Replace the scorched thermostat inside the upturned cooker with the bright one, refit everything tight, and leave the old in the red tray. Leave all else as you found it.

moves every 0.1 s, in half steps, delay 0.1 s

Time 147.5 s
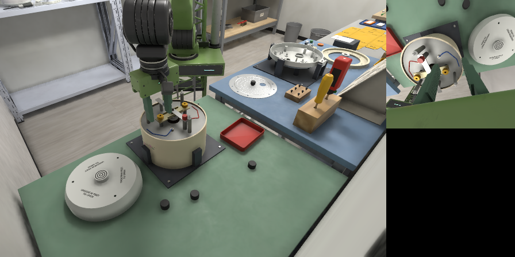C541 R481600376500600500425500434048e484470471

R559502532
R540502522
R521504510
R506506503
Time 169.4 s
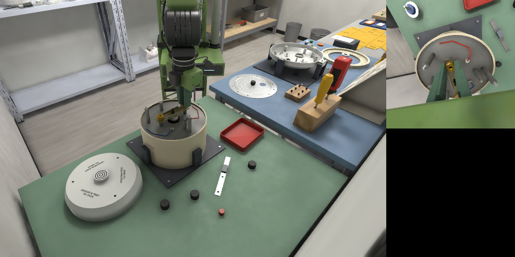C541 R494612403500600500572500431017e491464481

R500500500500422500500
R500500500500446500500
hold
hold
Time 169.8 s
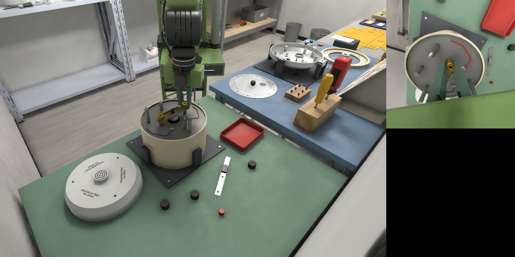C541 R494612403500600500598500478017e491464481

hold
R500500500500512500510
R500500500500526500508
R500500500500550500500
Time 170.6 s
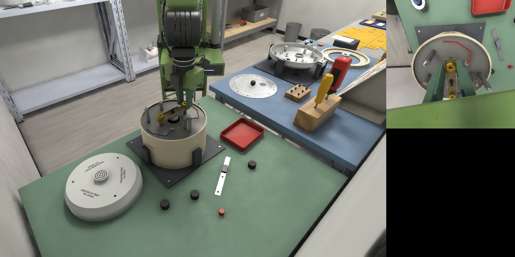C541 R494612403500600500575500434025e491464481

R500500502500582500500
R500500500500582500500
R500500500500582500500
R500500500500582500500
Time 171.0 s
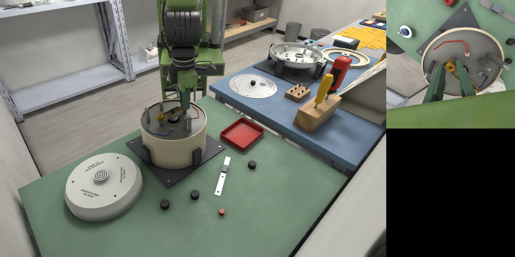C541 R494612403500600500522500402025e491464481

R500500500500582500500
R500500500500582500500
R500500500500582500500
R500500500500582500500
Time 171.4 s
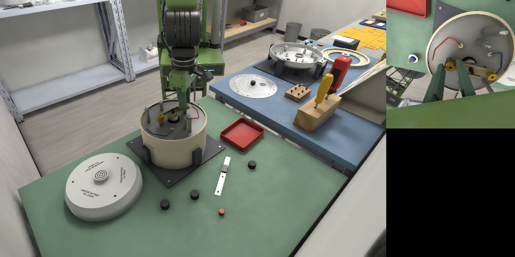C541 R494612403500600500461500408025e491464481

R500500500500582500500
R500500500500582500500
R500500500500582500500
R500500500500580500500
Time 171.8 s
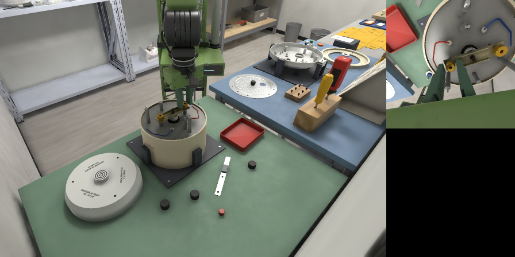C541 R494612403500600500414500448025e491464481

R500500500500580500500
R500500500500580500500
R500500500500578500500
R500500500500578500500
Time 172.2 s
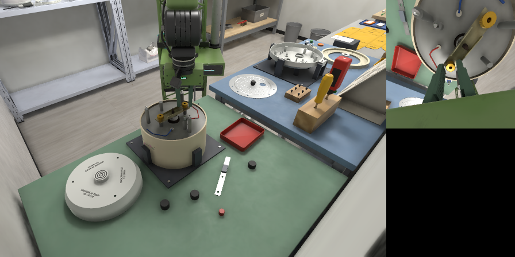C541 R494612403500600500400500507025e491464481

R500500500500578500500
R500500500500580500500
R500500500500580500500
R500500500500578500500
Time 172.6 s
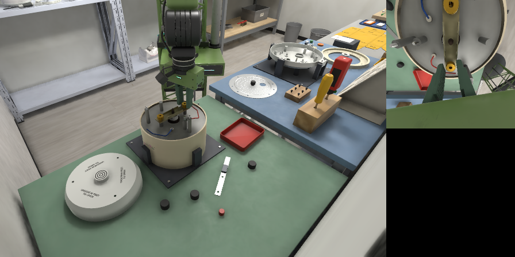C541 R494612403500600500422500562025e491464481

R500500500500578500500
R500500500500580500500
R500500500500582500500
R500500500500582500500
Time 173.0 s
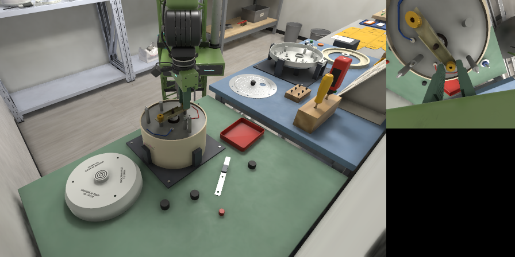C541 R494612403500600500471500596025e491464481

R500500500500582500500
R500500500500582500500
R500500500500582500500
R500500500500582500500
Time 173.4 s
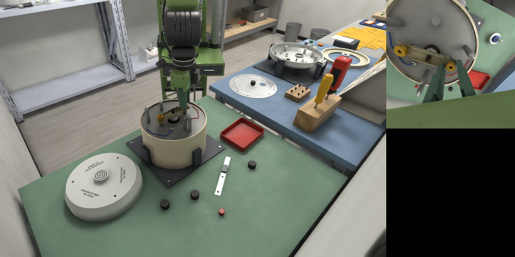C541 R494612403500600500532500595025e491464481

R500500500500582500500
R500500500500582500500
R500500500500582500500
R500500500500572500500
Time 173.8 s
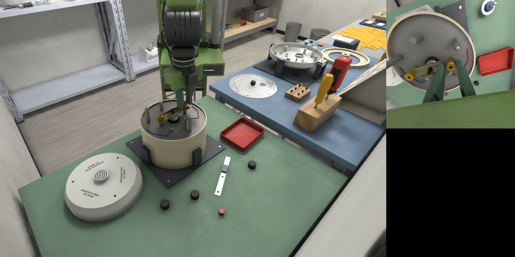C541 R494612403500600500582500558025e491464481

R500500500500540500500
hold
hold
R500500500500500500484
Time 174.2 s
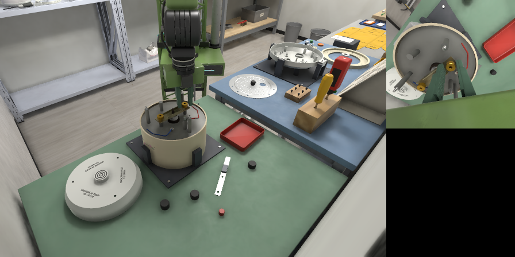C541 R494612403500600500596500528025e491464481

hold
hold
hold
R500500500500498500500
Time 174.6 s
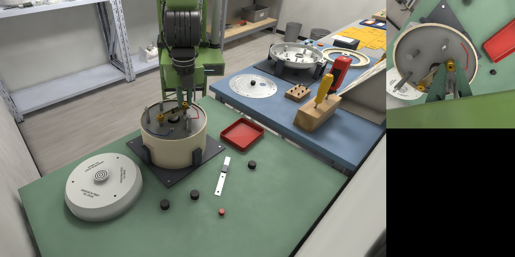C541 R494612403500600500596500527019e491464481

R500500500500474500500
R500500500500442500500
R500500500500424500500
R500500500500420500500
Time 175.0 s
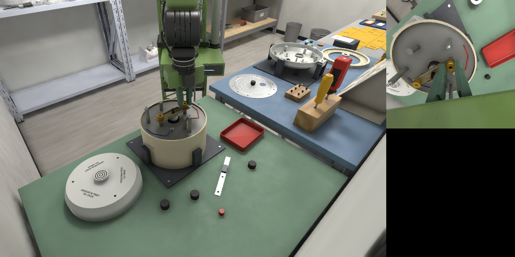C541 R494612403500600500588500547018e491464481

R500500500500420500500
R500500500500418500500
R500500500500418500500
R500500500500420500500
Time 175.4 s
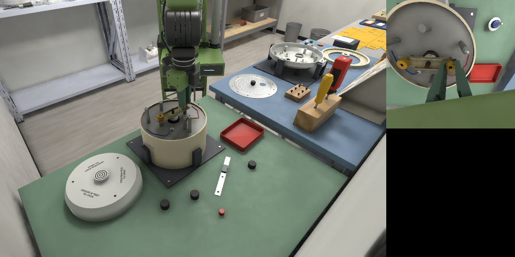C541 R494612403500600500545500589018e491464481

R500500500500420500500
R500500500500418500500
R500500498500418500500
R500500498500418500500
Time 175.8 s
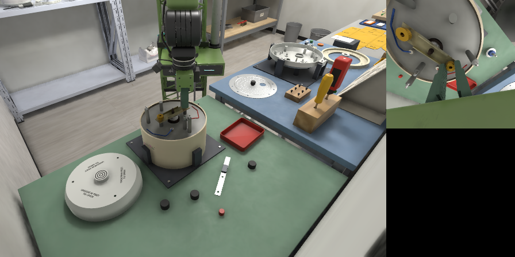C541 R494612403500600500485500599018e491464481

R500500498500420500500
R500500498500420500500
R500500498500418500500
R500500498500418500500
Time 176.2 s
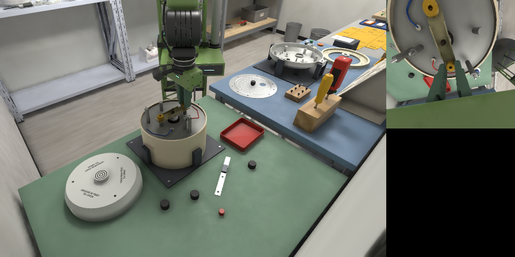C541 R494612403500600500430500572018e492464481

R500500498500420500500
R500500498500420500500
R500500498500418500500
R500500498500418500500
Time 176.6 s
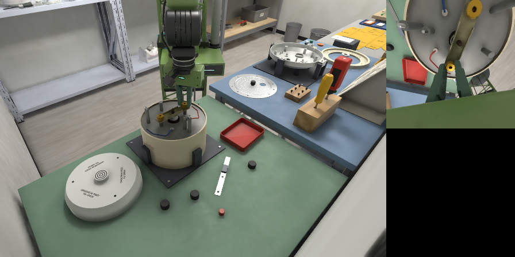C541 R494612403500600500402500518018e491464481

R500500498500418500500
R500500498500418500500
R500500498500420500500
R500500498500420500500
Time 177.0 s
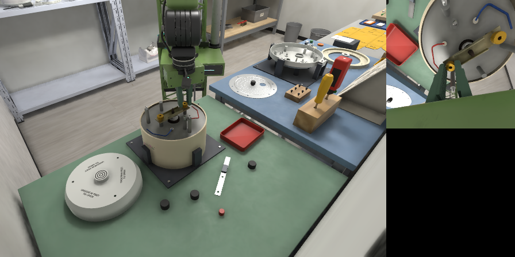C541 R494612403500600500410500457018e491464481

R500500498500418500500
R502500498500418500500
R502500498500420500500
R500500500500420500500
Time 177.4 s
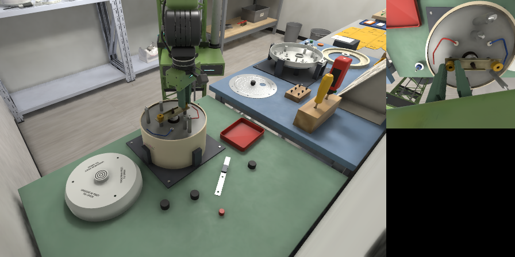C541 R494612403500600500451500413018e491464481

R500500500500418500500
R500500500500418500500
R502500500500420500500
R500500500500420500500
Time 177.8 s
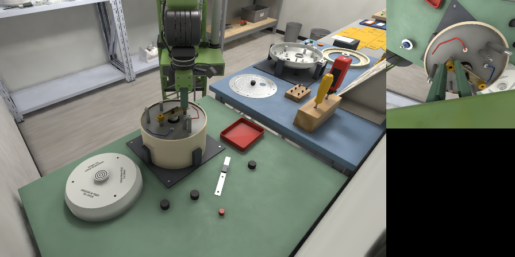C541 R494612403500600500510500401018e491464481

R500500500500418500500
R500500500500418500500
R500500500500418500500
R500500500500418500500
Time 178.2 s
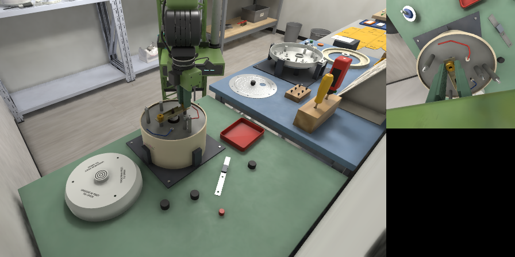C541 R494612403500600500566500425018e491464481

R500500500500420500500
R500500500500430500500
R500500500500460500500
hold
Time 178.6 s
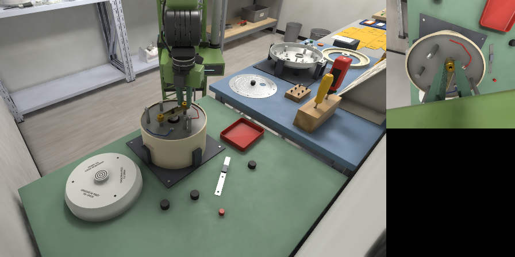C541 R494612403500600500597500474018e491464481

R500500500500498500500
hold
hold
R500500500500512500510
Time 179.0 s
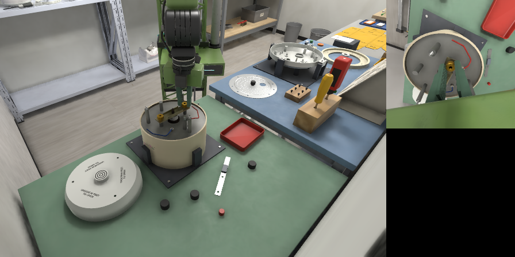C541 R494612403500600500598500480018e491464481

R500500500500528500507
R500500500500550500500
R500500500500572500500
R500502500500580500500
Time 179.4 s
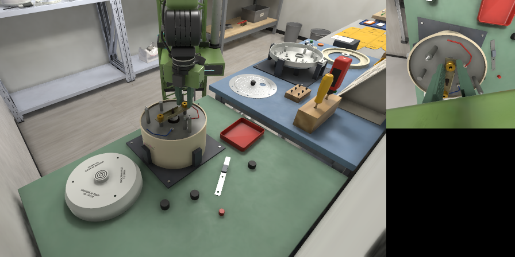C541 R494612403500600500588500453025e491464481

R500502500500582500500
R500500500500582500500
R500498500500582500500
R500500500500582500500
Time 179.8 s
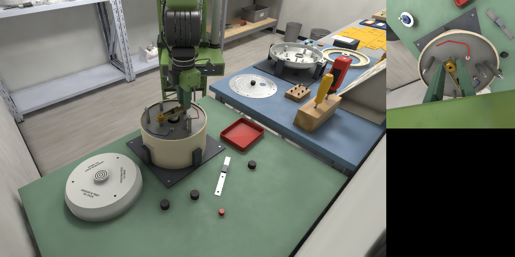C541 R494612403500600500544500410025e491464481

R500500500500582500500
R500500500500582500500
R500500500500582500500
R500500500500582500500
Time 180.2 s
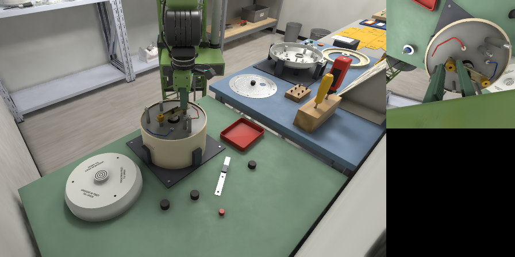C541 R494612403500600500483500401025e491464481

R500500500500582500500
R500500500500582498500
R500500500500582498500
R500500500500582500500
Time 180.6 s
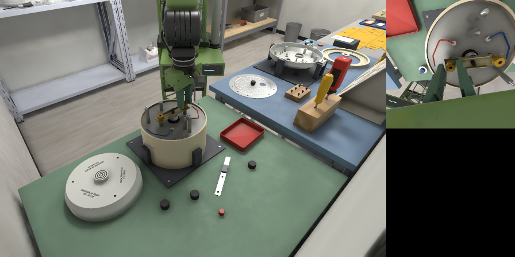C541 R494612403500600500429500430025e491464481

R500500500500582500500
R500500500500580500500
R500500500500580500500
R502500500500578500500
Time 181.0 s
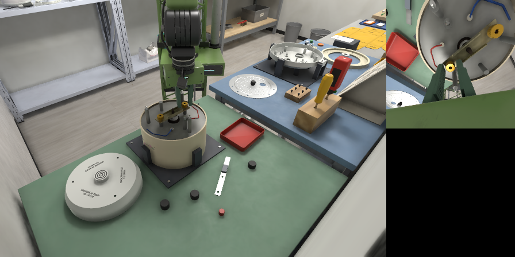C541 R494612403500600500401500484025e491464481

R500500500500578500500
R500500500500580500500
R500500500500580500500
R500500500500578500500
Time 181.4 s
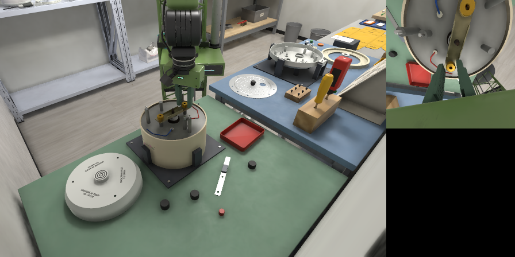C541 R494612403500600500410500543025e491464481

R500500500500578500500
R500500500500580500500
R500500500500580500500
R500500500500580500500
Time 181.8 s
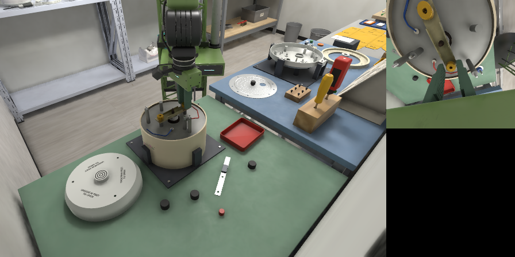C541 R494612403500600500450500587025e492464481

R500500500500580500500
R500500500500580500500
R500500500500582500500
R500500500500582500500
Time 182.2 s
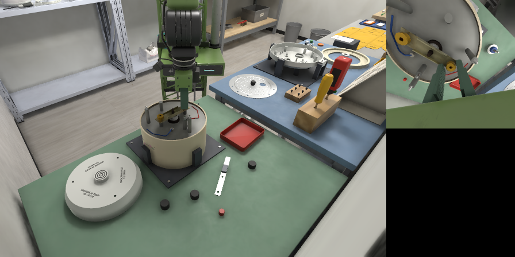C541 R494612403500600500509500600025e492464481

R500500500500582500500
R500500500500582500500
R500500500500582500500
R500500500500582500500
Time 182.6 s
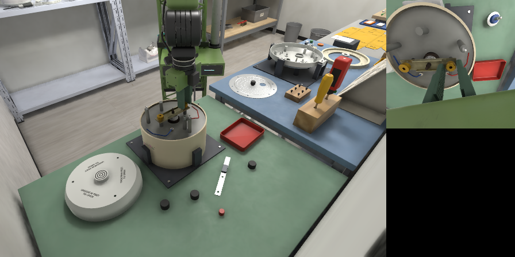C541 R494612403500600500566500575025e491464481

R500500500500582500500
R500500500500572500500
R500500500500540500500
R500500500500512500500
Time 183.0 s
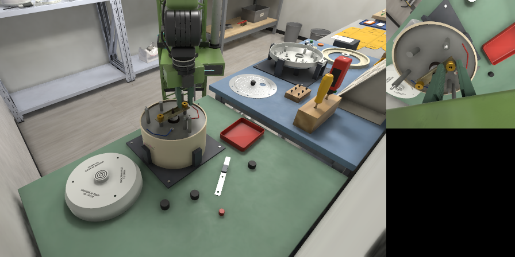C541 R494612403500600500596500530025e491464481

hold
hold
R500500500500500500484
hold
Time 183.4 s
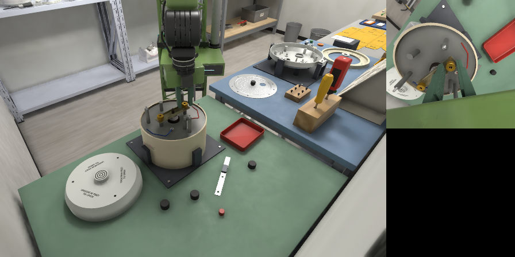C541 R494612403500600500596500528025e491464481

hold
hold
hold
hold
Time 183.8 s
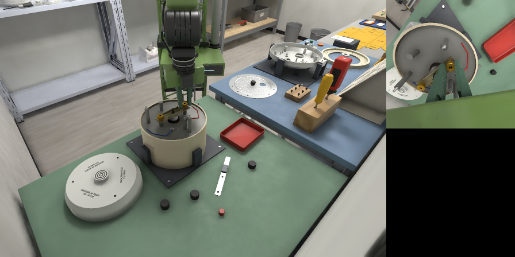C541 R494612403500600500596500527018e491464481

R500500500500490500500
R500500500500458500500
R500500500498430500500
R500500500498420500500
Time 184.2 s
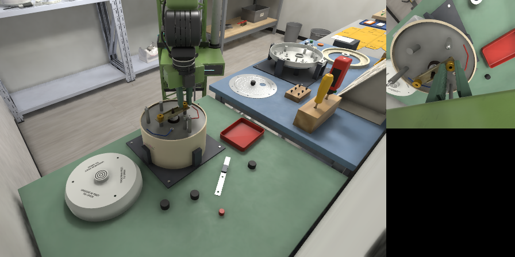C541 R494612403500600500588500547018e491464481

R500500500500420500500
R500500500500420500500
R500500500500418500500
R498500500500418500500
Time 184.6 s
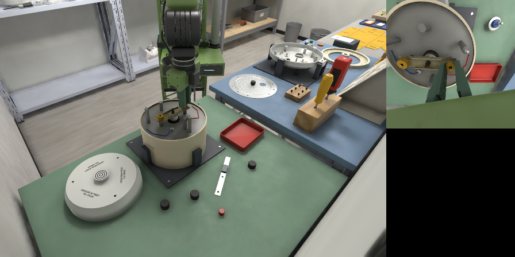C541 R494612403500600500545500589018e491464481

R498500500500420500500
R500500500500420500500
R500500500500418500500
R500500500500418500500
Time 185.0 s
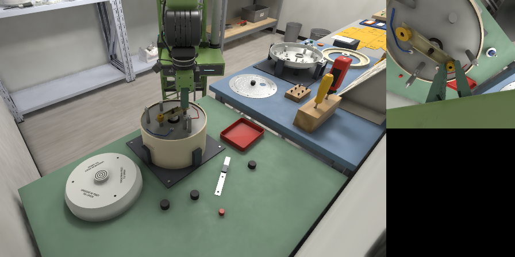C541 R494612403500600500485500599018e491464481

R498500498500418500500
R498500498500420500500
R500500498500420500500
R500500498498418500500
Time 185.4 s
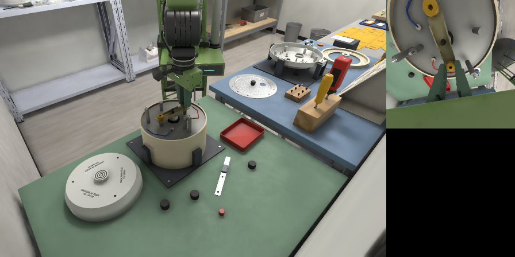C541 R494612403500600500431500572018e491464481

R500500498498418500500
R500500498500420500500
R500500498500420500500
R500500498500418500500
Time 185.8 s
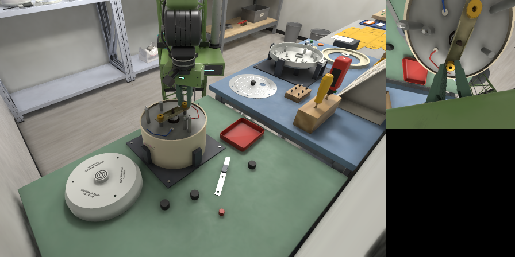C541 R494612403500600500402500518018e491464481

R500500498500418500500
R500500498500418500500
R500500498500418500500
R500500498500420500500
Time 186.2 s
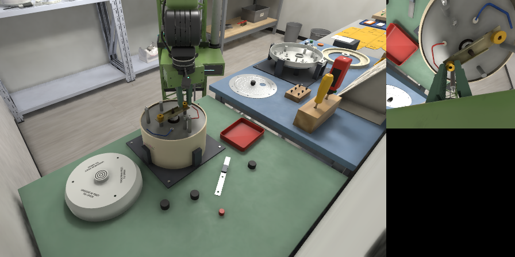C541 R494612403500600500410500457018e491464481

R502500498500420500500
R502500498500418500500
R502500498500418500500
R502500498500420498500
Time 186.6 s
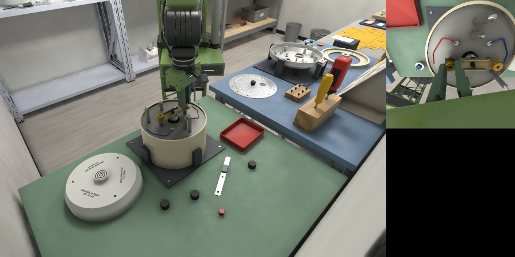C541 R494612403500600500451500413018e491464481

R502500498500420498500
R502500500500418500500
R502500500500418500500
R502500500500418500500
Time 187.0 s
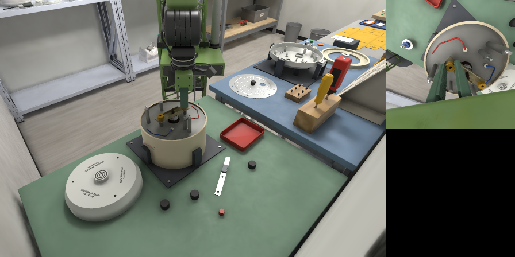C541 R494612403500600500510500401018e491464481

R502500500500418500500
R502500500500420500500
R502500500500420500500
R502500500500418500500
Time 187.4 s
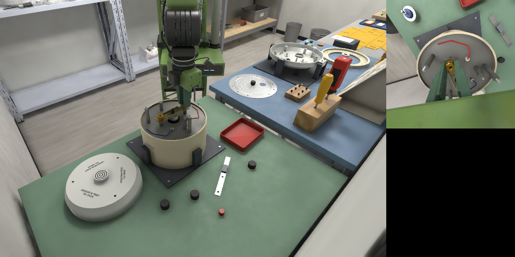C541 R494612403500600500566500425018e491464481

R502500500500418500500
R500500500500420500500
R500500500500444500500
R500500500500476500500
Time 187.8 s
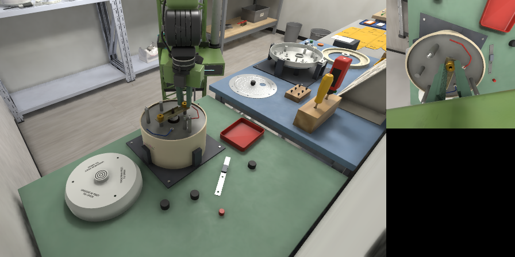C541 R494612403500600500597500474018e491464481

hold
hold
R500500500500512500510
R500502500500528500508
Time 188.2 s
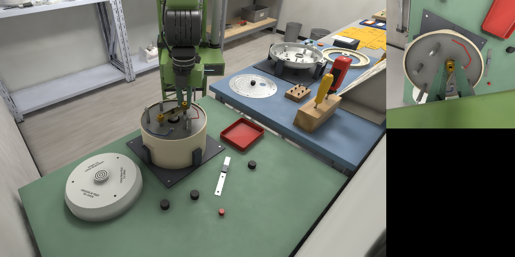C541 R494612403500600500598500479018e491464481

R500502500500552500500
R500500500500572500500
R500500502500580500500
R500500500500582500500
